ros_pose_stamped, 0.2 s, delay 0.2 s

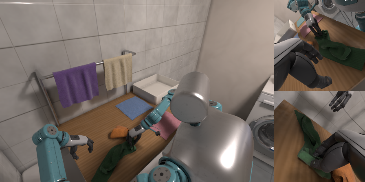R 429 59 41, 13 21 -97, 49 84 24, 4, tips 15 34 125, 21 53 126, 4 52 126. L 517 318 143, 0 1 -100, 18 98 1, 50, tips 15 -14 124, 21 -79 126, 4 -79 125. Base. Camera 30 456 762, 57 -64 -51, -75 -66 -1
right_pose: {position: {x: 0.4288, y: 0.0585, z: 0.0407}, orientation: {x: 0.261, y: 0.957, z: 0.118, w: 0.035}}
right_gripper: {position: 0.0041}
right_thumb: {thumb_x: 0.0151, thumb_y: 0.0337, thumb_z: 0.1249}
right_index: {index_x: 0.0214, index_y: 0.0532, index_z: 0.1256}
right_middle: {middle_x: 0.0042, middle_y: 0.0525, middle_z: 0.1262}
left_pose: {position: {x: 0.5172, y: 0.3177, z: 0.1428}, orientation: {x: -0.090, y: -0.996, z: -0.003, w: 0.002}}
left_gripper: {position: 0.0500}
left_thumb: {thumb_x: 0.0149, thumb_y: -0.0142, thumb_z: 0.1243}
left_index: {index_x: 0.0214, index_y: -0.0793, index_z: 0.1255}
left_middle: {middle_x: 0.0037, middle_y: -0.0790, middle_z: 0.1253}
base: {forward: 0.0000, left: 0.0000, turn_left: 0.000}

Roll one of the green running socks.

right_pose: {position: {x: 0.4133, y: 0.0260, z: 0.0465}, orientation: {x: 0.239, y: 0.970, z: 0.034, w: 0.011}}
right_gripper: {position: 0.0000}
right_thumb: {thumb_x: 0.0160, thumb_y: 0.0446, thumb_z: 0.1218}
right_index: {index_x: 0.0207, index_y: 0.0464, index_z: 0.1231}
right_middle: {middle_x: 0.0045, middle_y: 0.0476, middle_z: 0.1238}
left_pose: {position: {x: 0.5173, y: 0.3178, z: 0.1427}, orientation: {x: -0.090, y: -0.996, z: -0.003, w: 0.002}}
left_gripper: {position: 0.0504}
left_thumb: {thumb_x: 0.0148, thumb_y: -0.0139, thumb_z: 0.1243}
left_index: {index_x: 0.0213, index_y: -0.0801, index_z: 0.1249}
